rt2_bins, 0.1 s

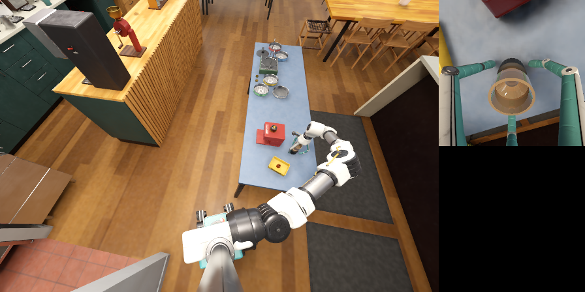R 444 -703 25, 0 0 -100, 23 -97 0, 79, tips 0 -46 199, 40 23 199, -40 23 199. Base. Camera 58 -27 1088, 46 -9 -89, -21 -98 -1

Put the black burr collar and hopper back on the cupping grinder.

0 128 128 128 128 128 128 139 128 128 128 128 128 128 128 128 128 128 128 128
